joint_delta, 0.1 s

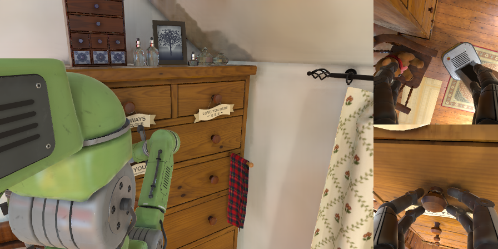R joints -6 10 40 80 73 -98 83, 654 46 1229, 49 74 -47, 83 -55 0, 38, tips 18 -27 147, 18 27 145, -18 27 147, -18 -28 147. L joints 4 -61 81 104 110 164 160, 335 209 1087, 10 -6 -99, -56 -83 -1, 126, tips 18 74 147, 18 -74 147, -18 -74 147, -18 74 147. Torso joints 838. Camera -129 -388 1608, 93 25 -28, 26 -96 1

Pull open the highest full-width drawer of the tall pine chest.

R497509497491503498496490t500499500i500490501m500489500r500499500 L502501500498501500499500
